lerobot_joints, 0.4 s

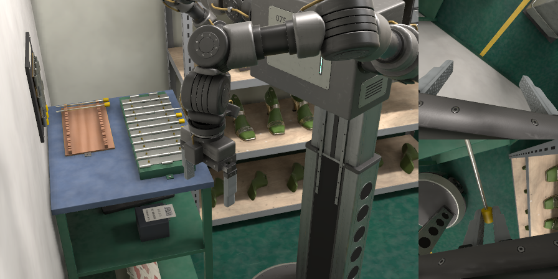R joints -5 87 -124 107 40 -16 -75, -91 -564 44, 0 0 -100, -44 -90 0, 15. L joints 121 14 -123 79 -72 34 151, 599 186 415, 0 0 -100, 0 100 0, 110. Torso joints 882. Base. Camera 1184 882 1105, -54 -64 -54, -75 66 -2
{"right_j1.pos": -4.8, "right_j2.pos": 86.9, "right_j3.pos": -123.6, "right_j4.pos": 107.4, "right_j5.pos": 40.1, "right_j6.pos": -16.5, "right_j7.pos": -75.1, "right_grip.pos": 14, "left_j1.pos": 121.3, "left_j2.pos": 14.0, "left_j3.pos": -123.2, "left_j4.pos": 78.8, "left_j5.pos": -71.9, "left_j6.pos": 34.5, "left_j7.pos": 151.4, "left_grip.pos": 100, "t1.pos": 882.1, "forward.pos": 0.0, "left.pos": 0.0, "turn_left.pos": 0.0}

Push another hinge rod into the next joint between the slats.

{"right_j1.pos": 4.3, "right_j2.pos": 94.4, "right_j3.pos": -112.7, "right_j4.pos": 106.7, "right_j5.pos": 18.8, "right_j6.pos": -11.4, "right_j7.pos": -69.4, "right_grip.pos": 7, "left_j1.pos": 121.2, "left_j2.pos": 13.8, "left_j3.pos": -123.3, "left_j4.pos": 78.5, "left_j5.pos": -71.9, "left_j6.pos": 34.6, "left_j7.pos": 151.3, "left_grip.pos": 100, "t1.pos": 882.0, "forward.pos": 0.0, "left.pos": 0.0, "turn_left.pos": 0.0}
